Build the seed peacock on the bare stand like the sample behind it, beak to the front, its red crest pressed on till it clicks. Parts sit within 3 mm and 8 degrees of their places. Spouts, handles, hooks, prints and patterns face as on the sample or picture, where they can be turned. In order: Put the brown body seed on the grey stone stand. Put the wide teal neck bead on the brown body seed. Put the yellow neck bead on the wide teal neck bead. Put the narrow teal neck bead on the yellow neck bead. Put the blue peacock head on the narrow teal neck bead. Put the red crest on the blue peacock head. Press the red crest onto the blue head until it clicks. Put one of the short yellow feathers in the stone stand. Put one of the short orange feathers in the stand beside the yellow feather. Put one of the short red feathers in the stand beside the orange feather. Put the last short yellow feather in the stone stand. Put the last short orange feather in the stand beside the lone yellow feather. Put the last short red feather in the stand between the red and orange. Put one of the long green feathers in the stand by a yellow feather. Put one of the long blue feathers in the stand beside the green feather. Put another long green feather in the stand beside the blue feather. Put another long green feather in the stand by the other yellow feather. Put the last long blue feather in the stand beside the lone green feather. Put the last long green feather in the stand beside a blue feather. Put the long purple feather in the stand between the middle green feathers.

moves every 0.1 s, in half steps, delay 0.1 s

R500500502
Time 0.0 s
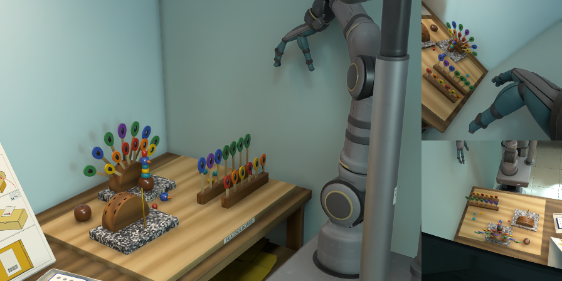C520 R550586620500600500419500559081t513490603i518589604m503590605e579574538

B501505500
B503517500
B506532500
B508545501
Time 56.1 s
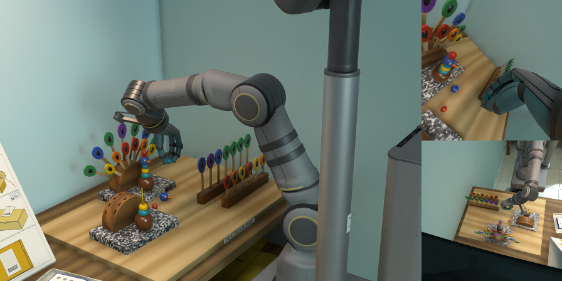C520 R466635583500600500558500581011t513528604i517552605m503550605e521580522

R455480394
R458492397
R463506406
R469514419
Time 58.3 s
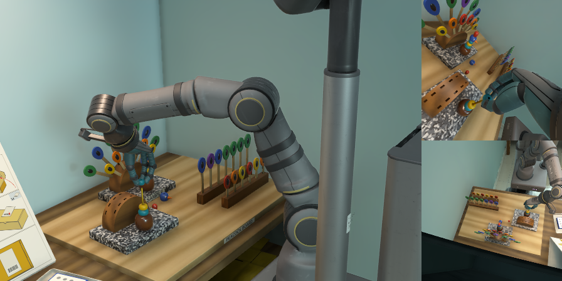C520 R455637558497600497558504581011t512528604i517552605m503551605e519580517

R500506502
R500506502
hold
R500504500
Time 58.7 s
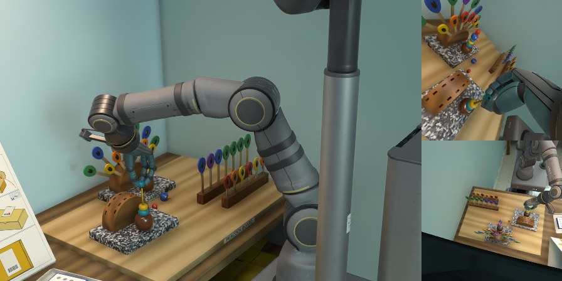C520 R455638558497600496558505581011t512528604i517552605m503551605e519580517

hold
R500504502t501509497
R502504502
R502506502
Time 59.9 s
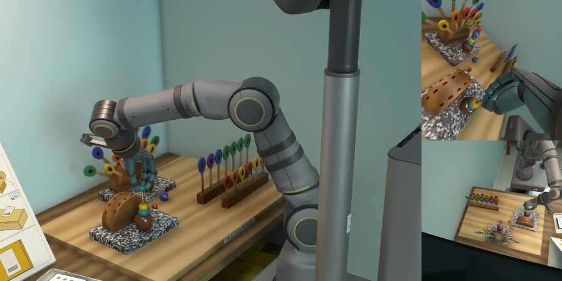C520 R455641558497600497558505581011t512528604i517552605m503551605e518580517

R498506502
R498514502
R500528502
R500536500
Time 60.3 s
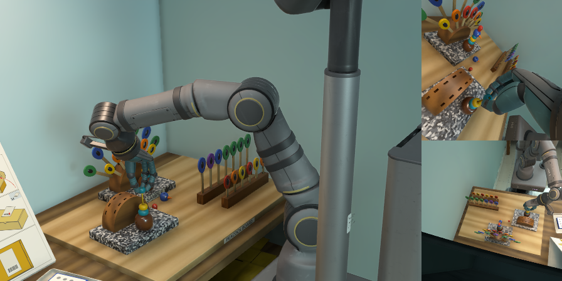C520 R455643558497600497558505581011t512528604i517552605m503551606e518580517

R500536502
R500526502
R500516502
R500508502
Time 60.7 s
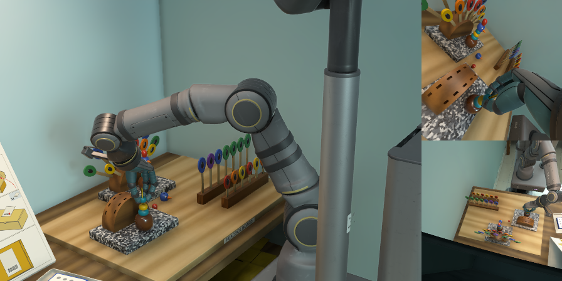C520 R455648558497600497558505581011t512528604i517552605m503551606e517581517

hold
hold
hold
Rt501504499i500498500m500497499
Rt500501500i500499500m500499500
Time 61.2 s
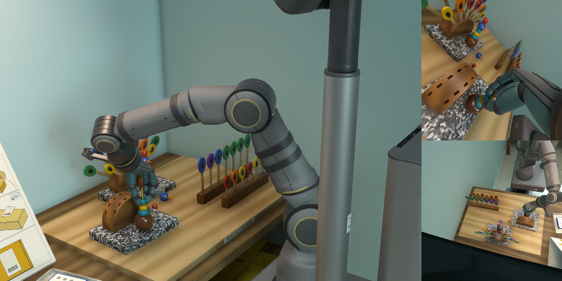C520 R455649558497600496558505581011t512528604i517552605m503551606e517581517

Rt500499500i500501500m500501500
Rt500498500i500502500m500502500
Rt500498500i500503500m500503500
Rt500497500i500503500m500503500
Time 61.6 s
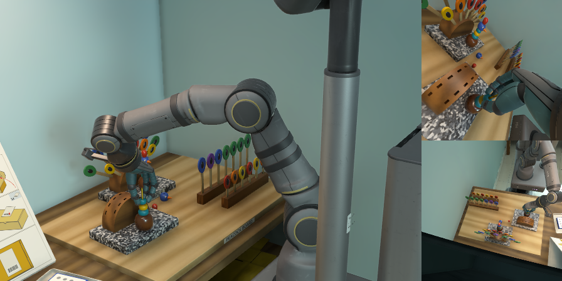C520 R455649558497600497558505581015t512526604i518554605m503553606e517581517

Rt500492500i500508500m500509499
Rt501486500i500513500m500513499
Rt501485500i500515500m501515499
Ri500510500m501510500
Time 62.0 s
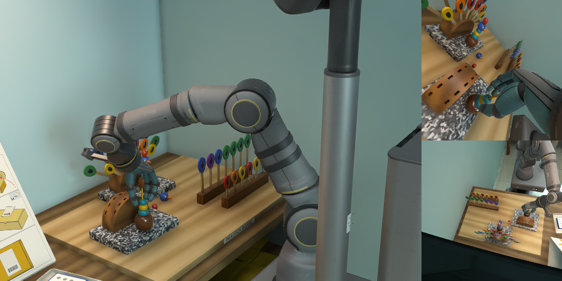C520 R455649558497600497558505581039t512514604i518566605m503566605e517581517

hold
Rt500497500
hold
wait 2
R500498500
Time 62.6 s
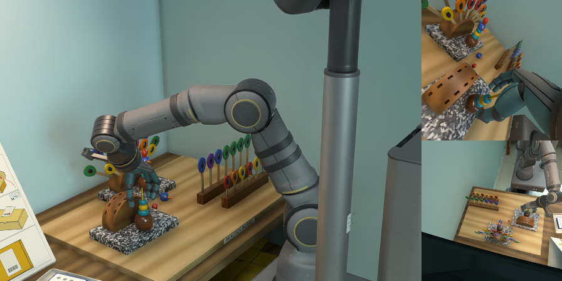C520 R455649558497600497558505581050t512508604i518571605m504570605e517581517

hold
R500496502
R500494502
R502486502
R502474500
R502458502
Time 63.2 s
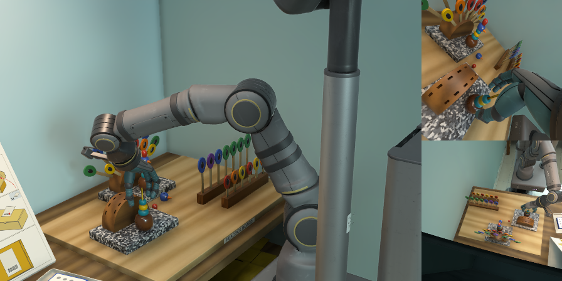C520 R455646558497600497558505581050t512508604i518571605m504570605e517581517

R499448504498498500500
R501440510498494500500
R499446518500488500500
R499458524500480500500
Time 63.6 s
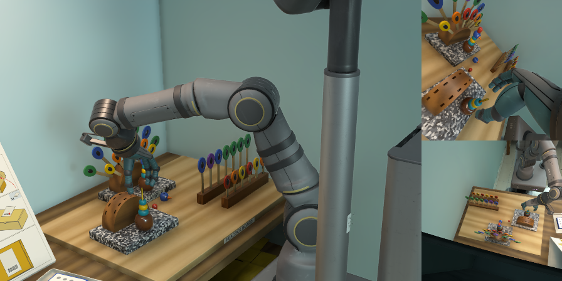C520 R455637559497600496556505582050t512508604i518571605m504570605e519580517

R498476528500472498500
R498490530498464498500
R498500530500460498500
R498504526500456498500
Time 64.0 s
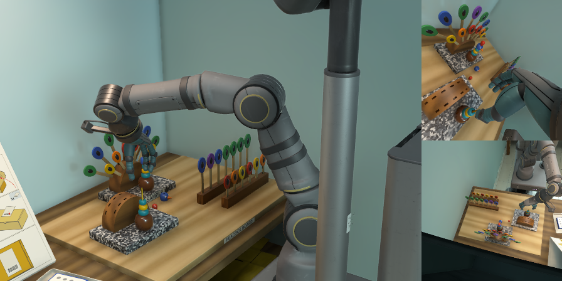C520 R455633563499600495540505592050t512508604i518571605m504570605e522578518

R501504524500456498500
R501504524501456496500
R501506524500456498500
R499506522500456498500
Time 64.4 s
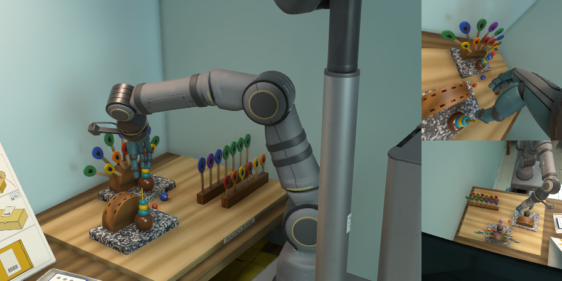C520 R455634568503600496509504599050t512508604i518571605m504571605e527577518

R499506522500456498500
R501508522500456498500
R501508522500456498500
R501508520502456498500
